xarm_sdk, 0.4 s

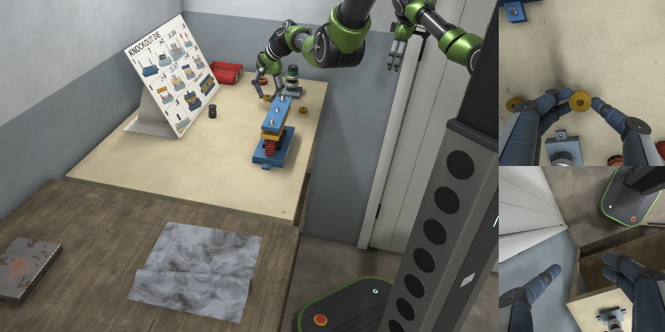R 446 -301 167, 0 0 -100, -50 87 0, 60, tips 0 -39 145, 12 38 146, -12 38 146. L 622 113 53, 0 0 -100, 84 55 0, 24, tips 0 20 145, 12 -22 147, -12 -20 146. Base. Camera -510 874 671, 70 -44 -56, -50 -86 4
right.set_servo_cartesian([446.3, -300.9, 167.2, 179.8, 0.2, -150.1])
right.set_gripper_position(401)
right.move_thumb(0.0, -39.1, 145.1)
right.move_index(11.5, 37.6, 146.2)
right.move_middle(-11.5, 37.6, 146.2)
left.set_servo_cartesian([622.4, 113.1, 52.7, -179.9, 0.2, 123.3])
left.set_gripper_position(162)
left.move_thumb(0.0, 20.1, 145.3)
left.move_index(11.5, -21.7, 146.7)
left.move_middle(-11.5, -20.3, 146.4)
base.move(0.0, 0.0, 0.0)

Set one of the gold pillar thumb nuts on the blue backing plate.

right.set_servo_cartesian([446.1, -300.9, 167.3, 179.8, 0.2, -150.1])
right.set_gripper_position(404)
right.move_thumb(0.0, -39.5, 144.9)
right.move_index(11.5, 37.3, 146.4)
right.move_middle(-11.5, 37.3, 146.4)
left.set_servo_cartesian([579.4, 138.7, 160.2, -179.8, -0.1, 133.2])
left.set_gripper_position(57)
left.move_thumb(0.0, 8.1, 141.2)
left.move_index(11.5, -10.7, 143.7)
left.move_middle(-11.5, -11.3, 143.4)
